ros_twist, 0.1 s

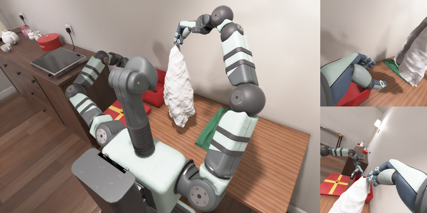R 434 109 489, -24 46 -85, 38 85 36, 0, tips 12 36 106, 18 44 106, 4 40 106, -10 38 103. L 451 336 254, -23 -83 -50, -96 26 0, 53, tips 13 -6 104, 18 -72 105, 4 -72 105, -10 -72 102. Base. Camera -204 -329 863, 54 50 -67, 59 -80 -11

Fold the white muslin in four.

right_twist: {linear: {x: -0.014, y: -0.006, z: -0.006}, angular: {x: 0.14, y: -0.18, z: 0.34}}
right_gripper: {position: 0.000}
right_thumb: {thumb_x: 0.000, thumb_y: 0.000, thumb_z: 0.000}
right_index: {index_x: 0.000, index_y: 0.000, index_z: 0.000}
right_middle: {middle_x: 0.000, middle_y: 0.000, middle_z: 0.000}
right_ring: {ring_x: 0.000, ring_y: 0.000, ring_z: 0.000}
left_twist: {linear: {x: 0.000, y: 0.000, z: 0.000}, angular: {x: 0.00, y: 0.00, z: 0.00}}
left_gripper: {position: 0.053}
left_thumb: {thumb_x: 0.000, thumb_y: 0.000, thumb_z: 0.000}
left_index: {index_x: 0.000, index_y: 0.000, index_z: 0.000}
left_middle: {middle_x: 0.000, middle_y: 0.000, middle_z: 0.000}
left_ring: {ring_x: 0.000, ring_y: 0.000, ring_z: 0.000}
cmd_vel: {linear: {x: 0.000, y: 0.000}, angular: {z: 0.00}}
